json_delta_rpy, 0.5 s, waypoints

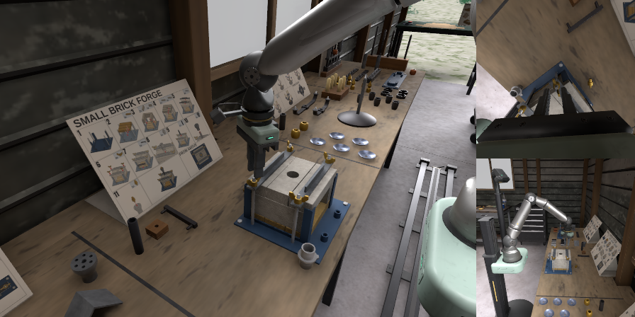R 514 150 178, 0 1 -100, 83 -56 -1, 21. Base. Camera 243 661 556, 45 -73 -52, -85 -53 0

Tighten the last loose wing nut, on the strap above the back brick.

{"arm": {"position": {"x": 2.5, "y": 0.3, "z": 0.1}, "rotation": {"roll": 0.1, "pitch": -0.4, "yaw": 2.5}}, "base": {"forward": 0.0, "left": -0.6, "turn_left": 0.0}}
